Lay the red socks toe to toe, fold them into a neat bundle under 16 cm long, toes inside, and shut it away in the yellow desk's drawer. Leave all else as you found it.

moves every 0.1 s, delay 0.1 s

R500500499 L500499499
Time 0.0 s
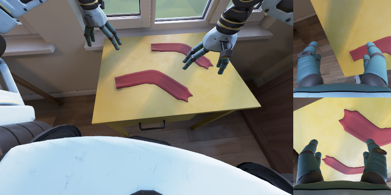C562 R555572325500600500402500519112t519434631i519566631m481566631r481434631e608529271 L452573361500600500598500481111t519566631i519434631m481434631r481566631e403530303

R500497499 L500497499
R500492499e499493501 L500492499e501493501
R500485499e500485501 L500485499e501485501
R500477499e500477501 L500477499e501477501
R500471499e499473501 L500470499e501472501
R500465499e498470501 L500465499e502470501
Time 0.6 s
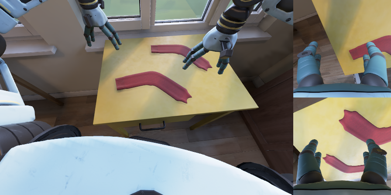C562 R555572325500600500402500519112t519434631i519566631m481566631r481434631e608528271 L452573361500600500598500481111t519566631i519434631m481434631r481566631e403529303

R500466499e499471501 L501466499e502471501
R500468499e499471501 L501468499e502471501
R501472499e499472501 L501471499e501472501
R501472499e499472500 L500472499e501472501
R500473499e500473500 L500473499e501473501
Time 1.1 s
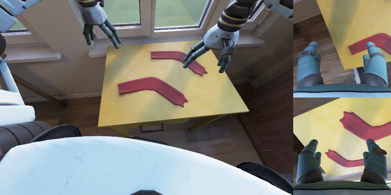C562 R555571325500600500402500519112t519434631i519566631m481566631r481434631e608529271 L452571361500600500598500481111t519566631i519434631m481434631r481566631e404530303

R500472499e499473501 L500472499e501473501
R500472499e499473501 L500472499e501473501
R500473499e500474501 L500473498e501473501
R500476498e500474501 L500476498e500474501
R500482498e501478501 L500481499e500477501
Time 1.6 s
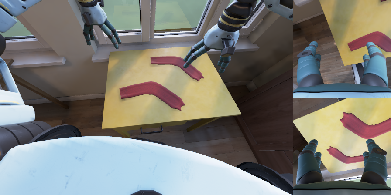C562 R555571325500600500402500519112t519434631i519566631m481566631r481434631e608527271 L452571361500600500598500481111t519566631i519434631m481434631r481566631e403529303

R500489499e500486500 L500488499e500485501
L500495499
hold
hold
hold
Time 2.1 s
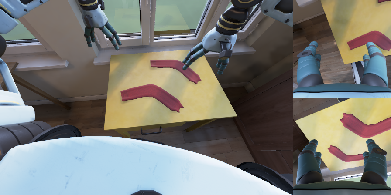C562 R555573325500600500402500519112t519434631i519566631m481566631r481434631e608529271 L452573361500600500598500481111t519566631i519434631m481434631r481566631e403530303

hold
B503496503
B510488510
B519478518
B527469526
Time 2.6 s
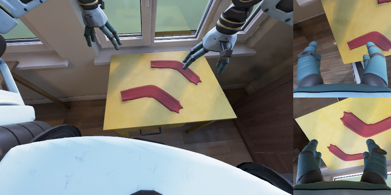C562 R555572325501600500402501519112t519434631i519566631m481566631r481434631e608529271 L452573362501600500598499481111t519566631i519434631m481434631r481566631e404530304

B533462532
B538457536
R500499498 B541454539
B543453540
B542454539
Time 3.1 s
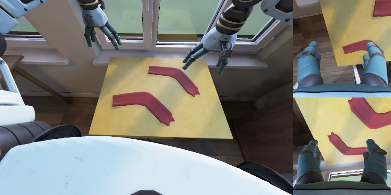C562 R555572325500600500402500519112t519434631i519566631m481566631r481434631e608529271 L452573361500600500598500481111t519566631i519434631m481434631r481566631e403530303

B538457536
B533462532
B527469526
B519478519
B510488511
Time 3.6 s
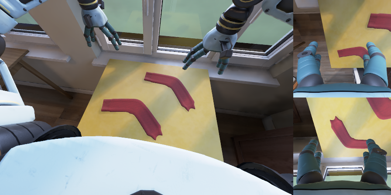C562 R554573324500600500402500519112t519434631i519566631m481566631r481434631e607529270 L451573361500600500598500481111t519566631i519434631m481434631r481566631e402530302

hold
hold
hold
hold
hold
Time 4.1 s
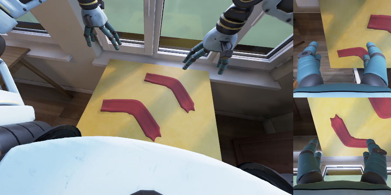C562 R555572325500600500402500519112t519434631i519566631m481566631r481434631e609529271 L452573361500600500598500481111t519566631i519434631m481434631r481566631e404530303

hold
hold
hold
R501506497500504500500t500511500i500490500m500490500r500510500 L506506499t500489500i500511500m500511500r500489500
R502514496500508500500t500512500i500488500m500488500r500512500 L514513501500501500500t500488500i500512500m500512500r500488500
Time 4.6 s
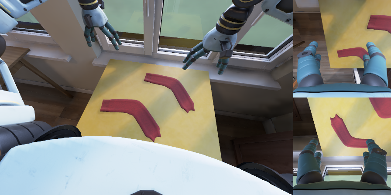C562 R555572325500600500402500519112t519434631i519566631m481566631r481434631e608529271 L452573361500600500598500481111t519566631i519434631m481434631r481566631e403530303

R504524494500513500500t500511500i500489500m500489500r500511500 L525523502t500489500i500511500m500511500r500489500
R505531492500518500500t500510499i500490499m500490499r500510499 L532530503t500489499i500510499m500510499r500490499
R506536490500521500500t500511500i500489500m500489500r500511500 L537535502500501500500t500489500i500511500m500511500r500489500
R506537489500522500500t500511500i500489500m500489500r500511500 L539537502501502500500t500489500i500511500m500511500r500489500
R506538489500522500500t500512500i500489500m500489500r500511500 L540538502t500488500i500512500m500512500r500488500
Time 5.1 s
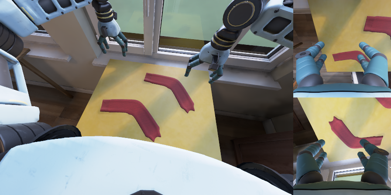C562 R557586322500600500410501544075t519455631i519547631m481547631r481453631e612534269 L465586363500600499598500479075t519545631i519453631m481453631r481547631e411534309

R506539489500522500500t500512500i500489500m500489500r500511500e508512493 L540539503501502499500t500488500i500511500m500511500r500489500e528512516
R505539489501523500500t500511500i500489500m500489500r500511500e507511493 L540539503501502499500t500488500i500511500m500511500r500489500e531512516
R505539489501523500500t500512500i500488500m500488500r500511500 L539539503t500488500i500512500m500512500r500488500e533513515
R505538489500523501500t500511500i500488500m500488500r500512500 L540538503501502500500t500489500i500512500m500512500r500488500
R506538490500522501500t500505500i500489500m500489500r500512500 L539538503t500495500i500511500m500511500r500489500
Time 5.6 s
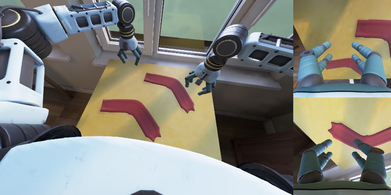C562 R559601318500600500428500569046t519471631i519533631m481533631r481467631e614538266 L480601364500600500597500477045t519529631i519467631m481467631r481533631e421538314

R506539489500522500500t500504500i500494500m500494500r500506500 L540538503501502499500t500496500i500505500m500505500r500495500
R505538490500522500500i500498499m500498499r500502499 L539538503501502499500i500502499m500502499r500498499
R505537490500522500500t500507499i500492498m500492498r500507498 L538537503501502499500t500493499i500508498m500508498r500492498
R504535490501521500500t500501500i500498500m500498500r500502500 L536535503t500499500i500501500m500501500r500499500
R504529491501517500500 L530529502501502500500i500501500m500501500r500499500
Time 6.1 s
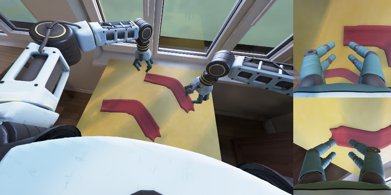C562 R561618314500600500454500589028t519479631i519523631m481523631r481477631e616545264 L497618366500600500597500474027t519521631i519477630m481477630r481523630e437546318

R502521493500513500500 L522521502
R501512496 L513512501
L505505500
R500501499501501500500
hold
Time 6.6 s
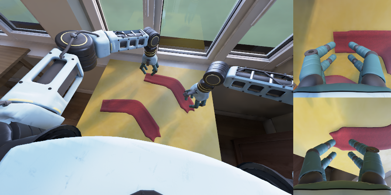C562 R562625312500600500467500595030t519477631i519523631m481523631r481477631e617549263 L504625367500600500596500473029t519523631i519477631m481477631r481523631e447552318

hold
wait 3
R498499499 L498499498
hold
hold
L499499499
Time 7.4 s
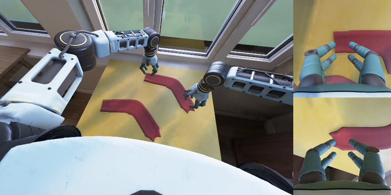C562 R562625312500600500468500595030t519477631i519523631m481523631r481477631e617549263 L504625366500600500596500473029t519523631i519477631m481477631r481523631e447552318

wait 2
R499509498 L500509499500498500500
R498519496e497503505 L500519498500497500500
R498527495500501500500e496507507 L501527497500497500500e509511498
R498528496 L501528497500497499500
R498524497 L500524498
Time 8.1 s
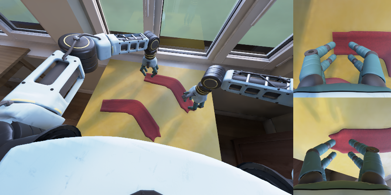C562 R561630311500600500468500595030t519477631i519523631m481523631r481477631e616550264 L505630366500600500597500475029t519523631i519477631m481477631r481523631e448555318

R498518498 L499519498
R499511498 L499511499
R500505499
hold
Lt500501500
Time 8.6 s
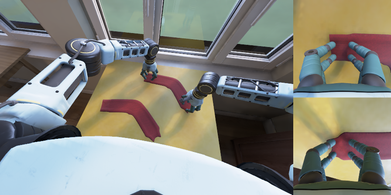C562 R561637311500600501468499595030t519477631i519523631m481523631r481477631e616553266 L505637366500600500597500477029t519523631i519477631m481477631r481523631e450558318

Lm500500501
Li500500501
R499502500t500505500i500495500m500495500r500505500 L500502499t500495500i500504500m500504500r500496500
R499502502 L502501499m500505500
R498501504t500505500i500495500m500495500r500505500 L504501498i500505500
R498501504t500505500i500495500m500494500r500505500 L504501498t500495500i500504500m500505500r500496500
R498501504t500505500i500495500m500495500r500505500 L504501498t500495500i500504500m500504500r500496500
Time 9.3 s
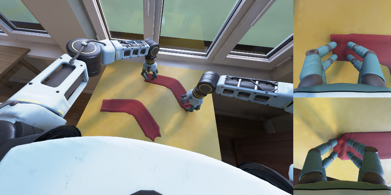C562 R561637312500600500468499595021t519482631i519519631m481519631r481481631e615553267 L506637366500600500597500477021t519518631i519480631m481481631r481520631e451558318

R499501503t500505500i500495500m500495500r500505500 L504501498t500495500i500504500m500504500r500496500
R499501503t500505500i500495500m500495500r500505500 L504501498t500495500i500504500m500504500r500496500
R499501503t500505500i500495500m500495500r500505500 L503501498t500495500i500504500m500504500
R498501503t500505500i500495500m500495500r500505500 L503501499t500495500i500504500m500504500r500497500
R498501503t500505500i500495500m500495500r500505500 L503501499t500495500i500504500m500504500r500497500
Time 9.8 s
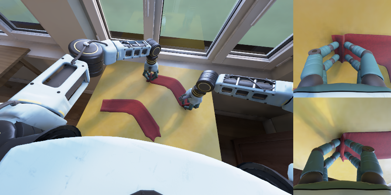C562 R560637313500600500468499595008t519488631i519512631m481513631r481487631e614553267 L507637365500600500597500477010t519511631i519485631m481486631r481514630e452558317

Rt500505500i500495500m500495500r500505500 L502501499t500495500i500504501m500504501r500497501
R499502501t500505500i500495500m500495500r500505500 L501501499t500495500i500499501m500504501r500497501
Rt500506500i500495500m500495500r500506500 Lt500495500i500498500m500498500r500497500
Rt500501499i500494499m500494499r500507499 Lt500495500r500495500
R500497500i500498499m500493499r500508499 L499496499t500495500r500495500
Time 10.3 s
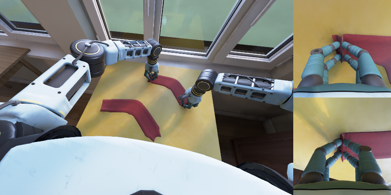C562 R560637315500600501468499595001t519492632i519509632m481509632r481491632e614553268 L508637365500600500597500477002t519505631i519487631m481490631r481510631e453558317

R500488500t500508496i500490495m500490495r500510495 L499487499r500495500
R499474500t500518491i500477487m500476486r500524486 L499473499r500495500
R499460499t500526485i500466476m500465475r500535474 L499460499r500495500
R499452498t500528483i500463473m500462472r500538471 L499452498i500501500r500495500
R499449498e502479495 L499449499t500493496i500509497m500508497r500492496e495475503
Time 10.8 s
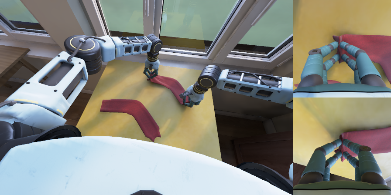C562 R560630314500600501468499595000t519492632i519508632m481509632r481492632e615550266 L508630365500600500597500477001t518502632i519484631m481486631r481505631e451554317

R499454499i500463473 L499453499t500485491i500523490m500523490r500479487e497477501
R500462499 L499461499t500477484i500535479m500534479r500469476e499480500
R500474500 L499474499t500476483i500537477m500536477r500467474
R499486500 L499486499r500467473
hold
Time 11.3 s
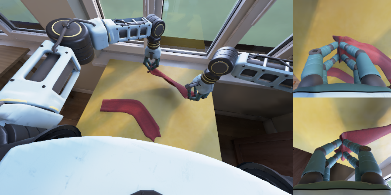C562 R560612314500600501468499595000t519492632i519508632m481508632r481493632e616542264 L508612365501600500597500477000t518500631i519485631m481487631r481503631e448545318

hold
hold
hold
hold
hold
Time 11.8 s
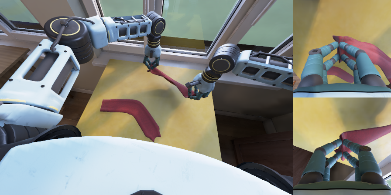C562 R560610314500600500468500595000t519492632i519508632m481508632r481493632e616542264 L508610365500600500597500477000t518500631i519485631m481487631r481503631e448544318

hold
hold
L499499499 B498500500
B491502500
B480505500
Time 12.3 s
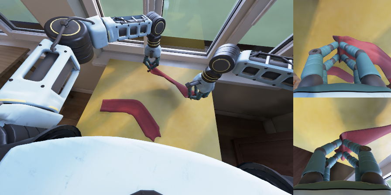C562 R560611314500600500468500595000t519492632i519508632m481508632r481493632e616542264 L508611365500600500597500477000t518500631i519485631m481487631r481503631e448544318

B467507500
B456509501
B447511501
B441513501
B438513501
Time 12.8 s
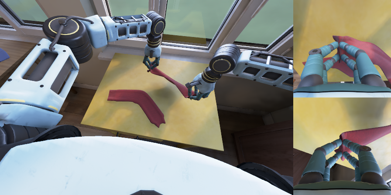C562 R560610314500600500468499595000t519492632i519508632m481508632r481493632e618542266 L508610364500600500597500477000t518500631i519485631m481487631r481503631e449544321

B438513501
B440513501
B446512501
B454510501
B463507501
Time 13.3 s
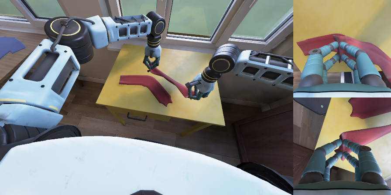C562 R560610315500600501468499595000t519492632i519508632m481508632r481493632e618542267 L509610365501600500597500477000t518500631i519485631m481487631r481503631e450544321

B475505500
R501500500 B488503500
hold
hold
hold
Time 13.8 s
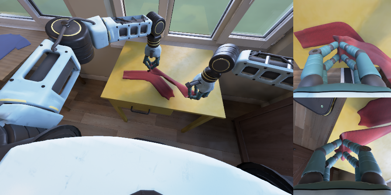C562 R560611315500600500468500595000t519492632i519508632m481508632r481493632e616542264 L509611365500600500597500477000t518500631i519485631m481487631r481503631e449545318

hold
hold
hold
hold
hold
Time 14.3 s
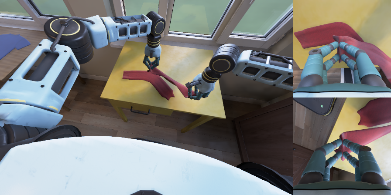C562 R560610314500600500468499595000t519492632i519508632m481508632r481493632e616542264 L508610365500600500597500477000t518500631i519485631m481487631r481503631e448544318

hold
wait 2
R494500507500498500500 L491500504500498500500
R487502517500496500500 L481502510500496500500
R479504530500493500500 L468504518500494500500
R473505539500491500500 L459506523500492500500
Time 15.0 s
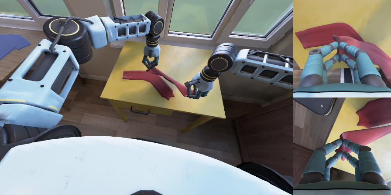C562 R558611317500600500467500594000t519492632i519508632m481508632r481493632e614542266 L506611366500600500598500479000t518500631i519485631m481487631r481503631e447544318

R469505544501490500500 L454506526500491500500
R467506545501490500500 L452507527500491500500
R467509543501490500500 L452509526501491500500
R469513539501490500500r500537472 L454513522501491501500e489508500
R474521526501492500500 L462520513501493501500e489508499
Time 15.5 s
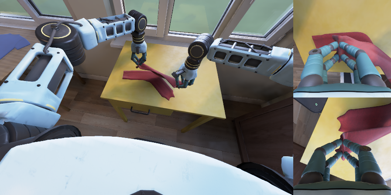C562 R545614336500600499453501588000t519492632i519508632m481508632r481493632e597545284 L486614378501600500600499493000t518500631i519485631m481487631r481503631e438548318

R480527512 L472527502
R486531497501497500500e488511507 L482530492500498500500
R489530489 L488529486
R490527484 L490527483
R490523483 L490523482
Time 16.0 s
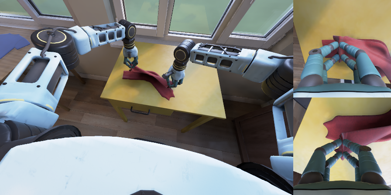C562 R538624339500600499447500585000t519492632i519508632m481508632r481493632e591549288 L476624379500600500600500498000t518500631i519485631m481487631r481503631e433551317

R491520482 L491520483
R492516484 L492516484
R495510489 L495510489
hold
hold
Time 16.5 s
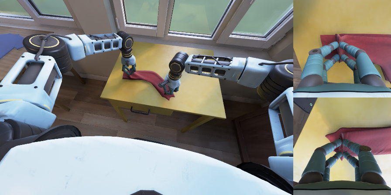C562 R534633333500600500447500585000t519492632i519508632m481508632r481493632e591552288 L473633373500600500600500498000t518500631i519485631m481487631r481503631e426554316

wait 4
R501500499
L501499499
hold
hold
hold
Rt500527484i500463474m500463473 Lt500477484m500535478r500468474
Rt500517490i500475484m500474483r500525483 Lt500488491i500526485m500525486r500479484
Rt500495497i500500496m500500495r500499495 Lt500511499i500504497m500502497r500505497
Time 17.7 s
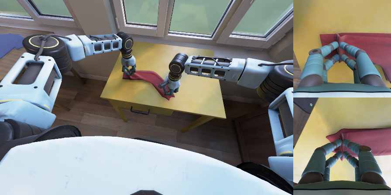C562 R534633333500600500447500585000t519492632i519508632m481508632r481493632e591553288 L473633372500600500600500498000t518500631i519485631m481487631r481503631e426554316

Rt500480500i500519500m500519499r500480499 Lt500524500i500487500m500485500r500524500
Rt500477500i500524500m500523499r500476499 Lt500530501i500483501m500481501r500527501
Rt500480501i500523501m500523501r500477501 Li500482502m500481502r500525501
Rt500492500i500511500m500511500r500489500 Lt500511500i500491501m500491501r500512500
Rm500503500r500497500 Lt500502500i500497500r500504500
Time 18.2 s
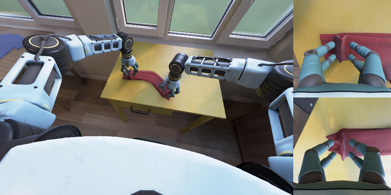C562 R534633333500600500447500585039t519471631i519527631m481527631r481473631e591553288 L473633372500600500600500498039t518528631i519473631m481473631r481527631e426554316

R500498499t500501500 L499498499
R498492501 L496492498r500499500
R496484504 L492484498e494489499
R494480506 L489480497
R494480507 L489480498
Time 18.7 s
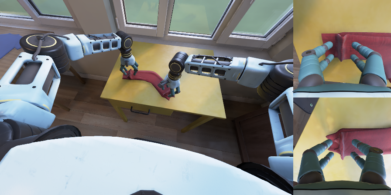C562 R534631333500600500447500585045t519470631i519531631m481530631r481470631e591552288 L472631372500600500600500498044t518530631i519470631m481470631r481531631e424553316

R496486504 L493486498
hold
hold
L500499499
hold
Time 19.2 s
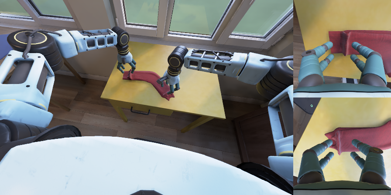C562 R532627335500600500447500585044t519470631i519531631m481530631r481470631e589550289 L469627372500600500600500498044t518530631i519470631m481470631r481530631e421550315

hold
R500508498 L500508499500499500500
R501517496 L501517499500497500500
R501524495 L501523499
R501524495 L501523499
R500521496 L501520499501499500500
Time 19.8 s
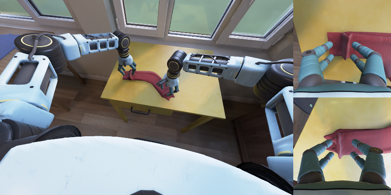C562 R532633335500600500447500585044t519470631i519531631m481530631r481470631e589553289 L469632372500600500600500500044t518530631i519470631m481470631r481530631e423552315

R500516498 L500516499
R500510499 L500510499
hold
hold
hold
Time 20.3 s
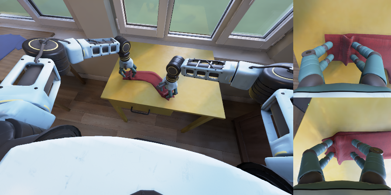C562 R532637335500600500447499585044t519470631i519530631m481530631r481470631e588556289 L469637372501600501600499501044t518530631i519470631m481470631r481530631e424556316

hold
Ri500500501 L500502499t501500500
hold
Rt500501500i500499501m500500501r500501501 Lt501499500i500501500m500502500r500499501
R500502500t500505500i500495500m500496500r500505500 L501502499t500495500i500505500m500505500r500495500
R499502501 L503502499
R498502502t500505500i500495500m500495500r500505500 L504502499i500505500m500505500r500495500
R498502503t500505500i500495500r500505500 L504502499t500495500i500505500m500505500r500495500
R498502503t500505500i500495500m500496500r500505500 L504502499t500495500i500505500m500505500r500496500
